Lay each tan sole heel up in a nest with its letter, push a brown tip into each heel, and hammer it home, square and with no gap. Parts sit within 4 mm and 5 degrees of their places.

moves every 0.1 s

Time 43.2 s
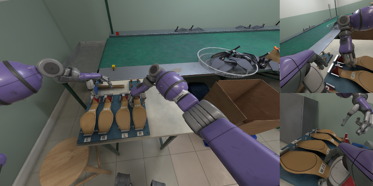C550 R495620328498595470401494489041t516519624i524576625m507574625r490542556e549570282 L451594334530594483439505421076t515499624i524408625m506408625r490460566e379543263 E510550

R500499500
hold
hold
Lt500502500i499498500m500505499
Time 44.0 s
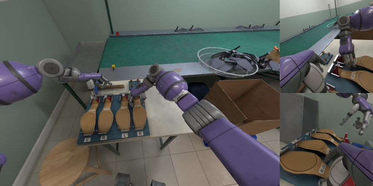C550 R495619328498595470401494489041t516518624i524575625m506574625r490543556e549570282 L450594334530594483439505421071t515510624i518396624m505452592r490460566e379543263 E510550

Li498497499m500509480
Li498499500m501502492
Lm501500495
R500500500t500509499i499495500m500497500 Lt500498501i498502501
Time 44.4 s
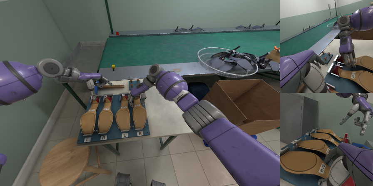C550 R495619328498595470401494489041t516518624i524575625m506574625r490543556e549570282 L450594334530594483439505421072t515512623i516395624m506456576r490460566e379543263 E510550

R500501500t500503500i500498500m500499500 Lt500492501i499507501
Rt500499500i500501500m500501500 Lt500488501i499513501m500500499
R500501500t500499500 Lt500487501i500512501
R500498500t500498500i500502500m500502500 Li500507499
